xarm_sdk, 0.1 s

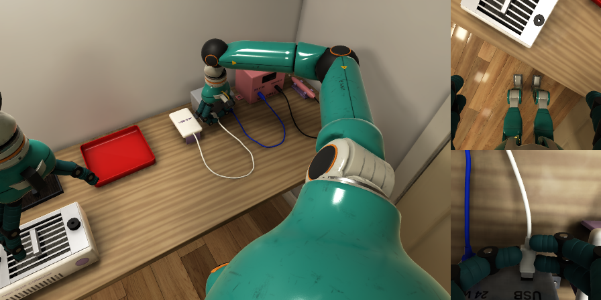R 480 -477 816, 1 0 -100, 39 92 0, 8, tips 0 -12 128, 12 12 130, -12 15 130. L 438 40 1060, 0 0 -100, 0 -100 0, 126, tips 0 75 145, 12 -74 147, -12 -74 147. Base. Camera 78 97 1503, 35 -54 -77, -84 -54 0
right.set_servo_cartesian([480.2, -476.5, 815.9, 179.8, 0.2, 157.0])
right.set_gripper_position(57)
right.move_thumb(0.0, -12.3, 128.2)
right.move_index(11.5, 11.5, 129.6)
right.move_middle(-11.5, 14.9, 130.5)
left.set_servo_cartesian([437.7, 39.5, 1059.6, 179.8, -0.2, 0.0])
left.set_gripper_position(850)
left.move_thumb(0.0, 75.1, 145.4)
left.move_index(11.5, -74.1, 146.5)
left.move_middle(-11.5, -74.1, 146.5)
base.move(0.0, 0.0, 0.0)

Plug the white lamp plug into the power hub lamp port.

right.set_servo_cartesian([485.5, -479.0, 815.8, 179.8, 0.2, 157.0])
right.set_gripper_position(0)
right.move_thumb(0.0, 3.7, 116.3)
right.move_index(11.5, -0.4, 122.1)
right.move_middle(-11.5, -1.2, 121.1)
left.set_servo_cartesian([437.5, 39.5, 1059.9, 179.8, -0.2, 0.0])
base.move(0.1, 0.0, 0.0)
